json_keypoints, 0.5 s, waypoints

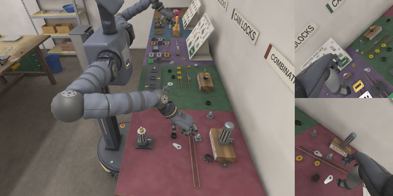R 439 -376 122, -1 0 -100, 100 -6 -1, 49, tips 15 15 124, 24 79 126, 6 79 125, -10 40 66, -22 39 60. L 330 499 274, 0 0 -100, -99 10 0, 29, tips 16 -16 107, 16 -78 108, 6 -43 74, -10 -41 66, -21 -39 60. Camera 375 -871 753, -13 74 -66, 99 13 -5
{"right": {"points": [439.7, -376.5, 242.4, 404.8, -374.2, 122.6, 473.3, -378.6, 122.2], "thumb": [14.9, 15.2, 124.4], "index": [24.0, 78.9, 125.6], "middle": [6.4, 78.8, 125.0], "ring": [-10.0, 40.2, 65.8], "little": [-21.7, 38.7, 59.9]}, "left": {"points": [330.4, 499.3, 393.5, 305.7, 501.5, 273.6, 354.7, 496.5, 273.5], "thumb": [16.0, -16.3, 106.9], "index": [16.0, -77.6, 108.0], "middle": [6.4, -43.4, 74.3], "ring": [-10.1, -40.6, 65.9], "little": [-21.1, -38.9, 59.8]}}

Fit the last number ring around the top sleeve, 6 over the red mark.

{"right": {"points": [507.0, -404.5, 217.1, 479.9, -383.1, 97.2, 533.4, -426.4, 97.1], "thumb": [15.0, 15.0, 124.4], "index": [24.0, 79.0, 124.9], "middle": [6.3, 78.8, 124.9], "ring": [-10.1, 40.7, 65.6], "little": [-21.5, 38.6, 60.0]}, "left": {"points": [330.4, 499.3, 393.4, 305.7, 501.5, 273.5, 354.6, 496.5, 273.4], "thumb": [16.1, -16.3, 106.9], "index": [15.7, -77.8, 108.0], "middle": [6.4, -43.4, 74.4], "little": [-20.7, -39.0, 60.0]}}
